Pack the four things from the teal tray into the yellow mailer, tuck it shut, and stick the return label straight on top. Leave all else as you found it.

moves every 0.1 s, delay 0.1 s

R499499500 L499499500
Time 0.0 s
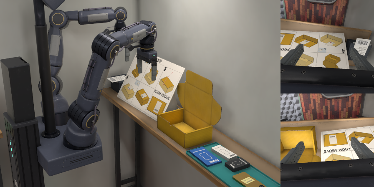C523 R504672722500600500448500585110e461616656 L471668782500600500447500585110e393615778

B500497500
L499500499 B500491500
B500481499
R500500497 B499472499
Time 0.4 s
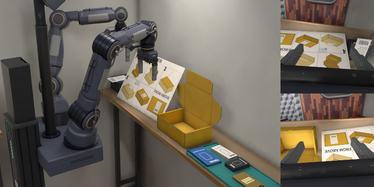C523 R505672719500600500448500585110e463616653 L473668780500600500447500585110e395615775

B499463498
B499455498
B499448498
B499442498
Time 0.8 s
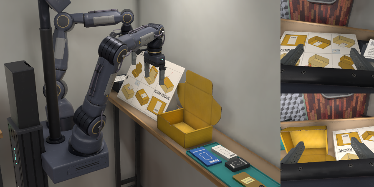C523 R515672702500600500448500585110e472616636 L483668763500600500448500585110e405615759

B499437497
B499432497
B499430497
B499430498
